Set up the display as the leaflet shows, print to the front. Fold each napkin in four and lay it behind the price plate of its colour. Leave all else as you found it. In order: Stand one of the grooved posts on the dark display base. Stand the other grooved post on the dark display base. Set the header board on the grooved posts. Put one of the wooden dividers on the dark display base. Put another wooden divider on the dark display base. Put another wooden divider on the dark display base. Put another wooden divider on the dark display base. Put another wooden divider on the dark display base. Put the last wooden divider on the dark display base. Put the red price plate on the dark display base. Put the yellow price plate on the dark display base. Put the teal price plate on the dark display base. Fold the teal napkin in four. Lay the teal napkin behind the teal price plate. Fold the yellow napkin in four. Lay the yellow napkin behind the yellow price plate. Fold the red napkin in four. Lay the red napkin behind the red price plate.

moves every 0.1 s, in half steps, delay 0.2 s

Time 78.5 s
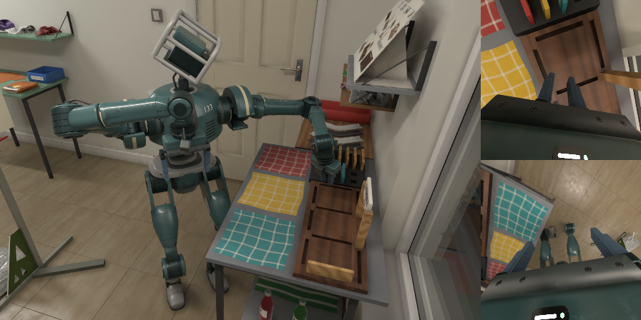C532 R461637448499600501408500460110e387594449 L592690520527593524567500426025e578636579

L530500597500472500500
L530500597500472500500
L530500595500472500500
L530500595500472500500
L530502595500472500500
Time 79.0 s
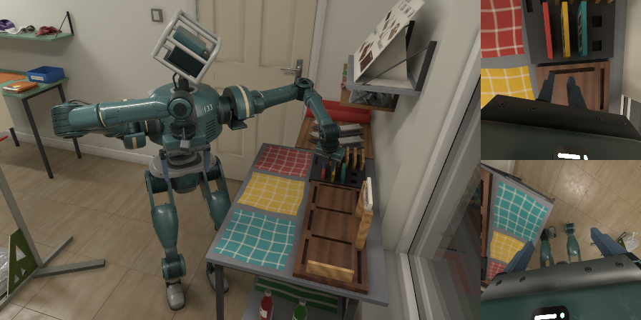C532 R461637448499600501408500460110e387594449 L599690545520593530583499445025e572622598

L530502593500472500500
L532506593500476500500e471474531
L534510589500482500500e473482529
L536518590500490500500
L537522586500496500500
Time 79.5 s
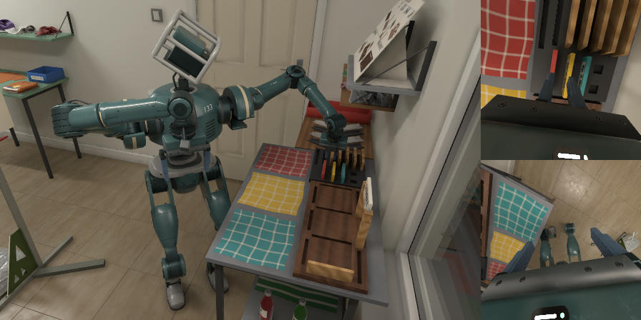C532 R461637448499600501408500460110e387594449 L607691570513593533594499466025e563611609

L537526584500498498500
L533524575
L526518557
L516512537
L507506516
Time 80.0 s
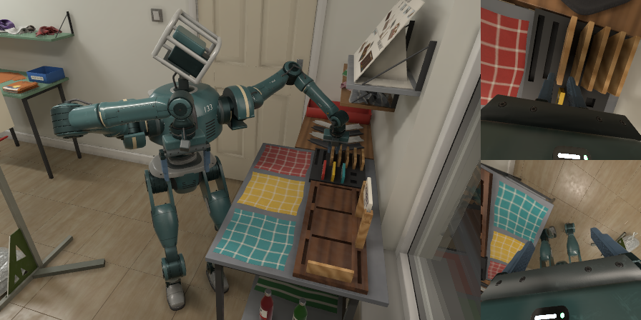C532 R461637448499600501408500460110e387594449 L616697592512593534595499469025e559608613

hold
L500498500
hold
hold
hold
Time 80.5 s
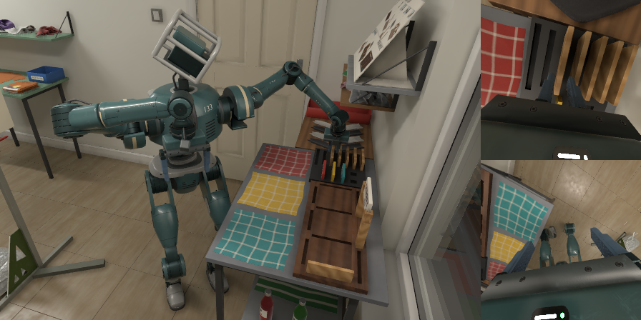C532 R461637448499600501408500460110e387594449 L618698595512593534595499469025e558608613

L502504504
L504510510
L505518518
L509524522
L509530526
L509534526
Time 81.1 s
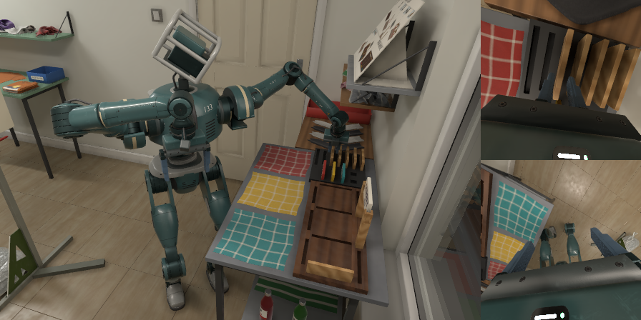C532 R461637448499600501408500460110e387594449 L619700598512593534595499469025e559608613

L509534524
L507532518
L504526512e506514498
L502518508
L502508504
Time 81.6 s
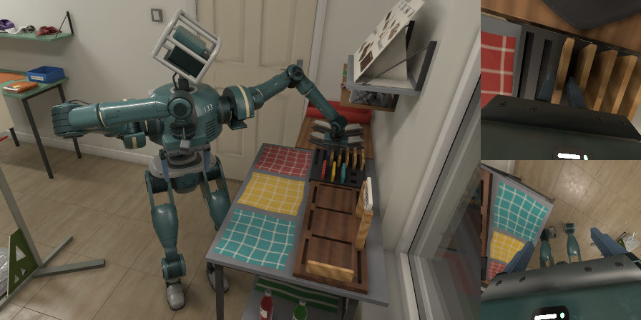C532 R461637448499600501408500460110e387594449 L621709604511593534595500469025e561611611

hold
hold
hold
L500500500500500500475
hold
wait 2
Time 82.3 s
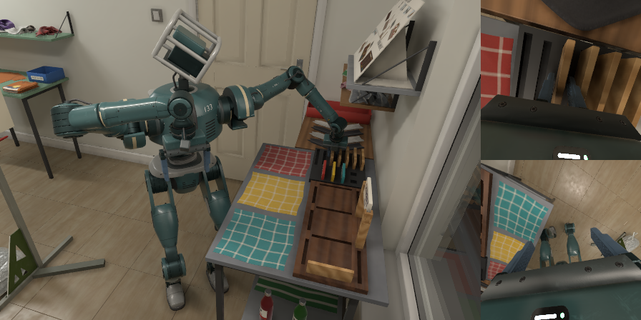C532 R461637448499600501408500460110e387593449 L621711605512593534595499469023e562613611

hold
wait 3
L500494500
L500488500
L500478500
L500470500
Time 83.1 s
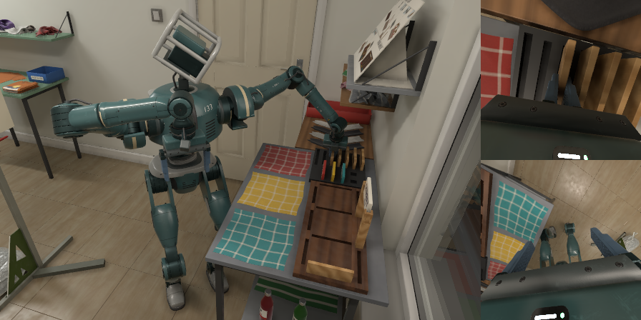C532 R461637448499600501408500460110e387593449 L621710605511593534595500469011e561613611

L500464498
L498462496
L496462494
L496462492
L496464490
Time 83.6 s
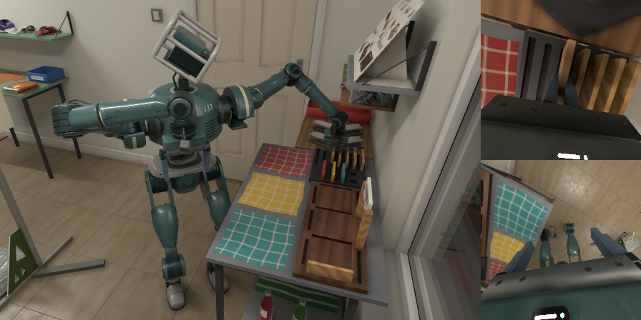C532 R461637448499600501408500460110e387593449 L621703604512593534595499469011e559609613

L496468492
L498476492498500500500
L500486496
L500494498
Le500508504
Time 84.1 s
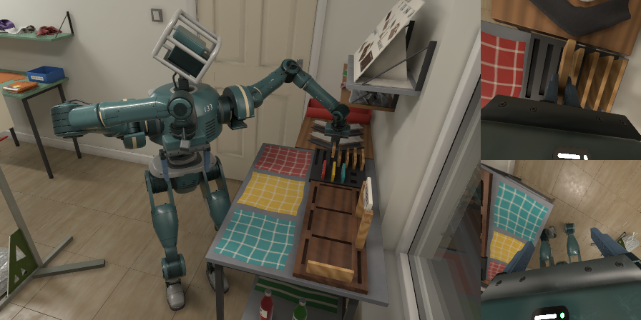C532 R461637448499600501408500460110e387593449 L620694602512593534595499469011e556606614

hold
L500500500
L498498498
L495498488
L491496476
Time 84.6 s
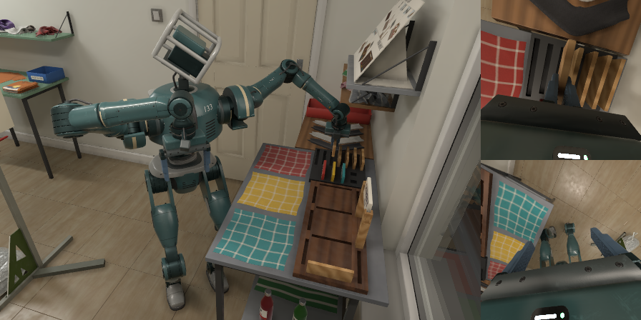C532 R461637448499600501408500460110e387593449 L620693602512594533595499469011e555607615

L482494451
L473492431
L465492418502500502500
L463490414
L466490413
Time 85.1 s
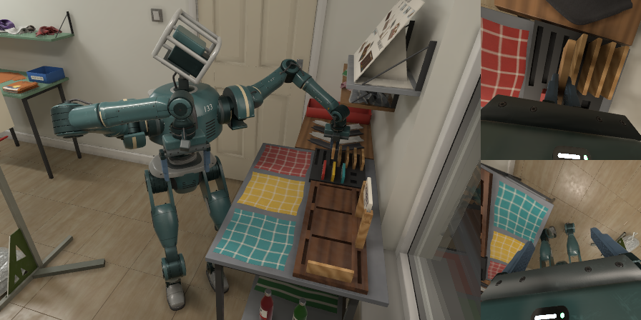C532 R461637448499600501408500460110e387593449 L616692592512594533595499469011e557606614

L465490415500502500500
L467492417500508500500e525524479
L471494419500516500500e525528479
L475496423500524502500e525528477
L477498425500530502500
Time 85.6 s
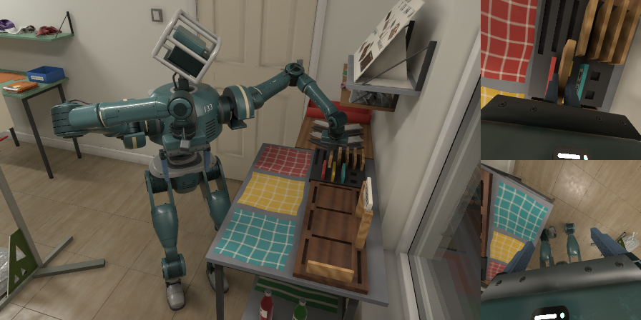C532 R461637448499600501408500460110e387593449 L607690570513593534594499467011e562609609

L479498427500534500500
L479500427500536500500
L479500427500538500500
L479500427500538500500
L481498427500536500500
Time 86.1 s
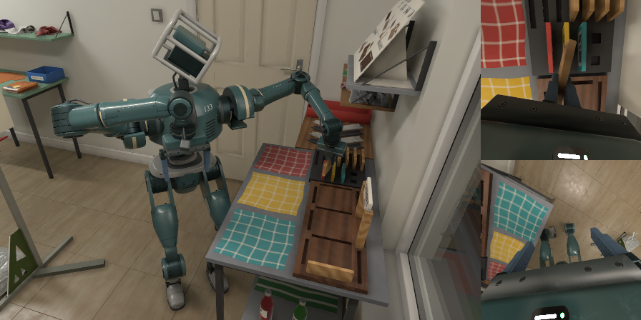C532 R461637448499600501408500460110e387593449 L602689550521593529582500443011e569617602

L481500427500536500500
L479500427500536500500
L477500427500538500500
L479500425500538500500
L479500425500536500500
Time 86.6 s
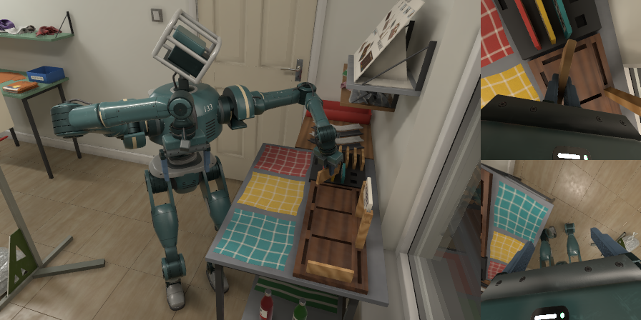C532 R461637448499600501408500460110e387593449 L596689530529593521559500419011e575626592

L481504421500536500500
L483508417500536500500
L486512411500536500500
L486512407500536500500
L486514405500538500500
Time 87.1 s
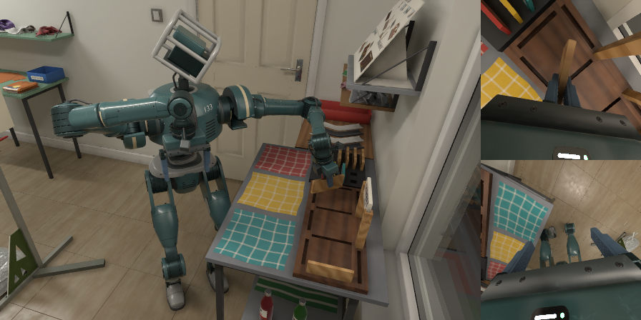C532 R461637448499600501408500460110e387593449 L591690510534593511529501404011e579638578

L488516405500538500500e497530428
L488516405498538500500e495522430
L488516405498536500500
L488520407498534500500
L490524411500532500500
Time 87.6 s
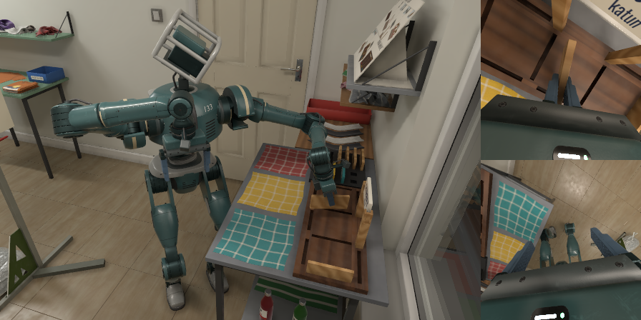C532 R461637448499600501408500460110e387594449 L588694485535593500496502400011e578647559

L495532422500526500500
L501540436498518500500
L504538458
L505528478
L502516492500500500500
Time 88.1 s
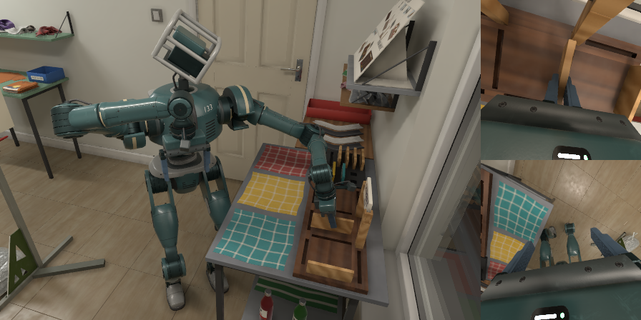C532 R461637448499600501408500460110e387594449 L586702464534594491471502404011e574652543

L502506498
hold
hold
hold
L500502500
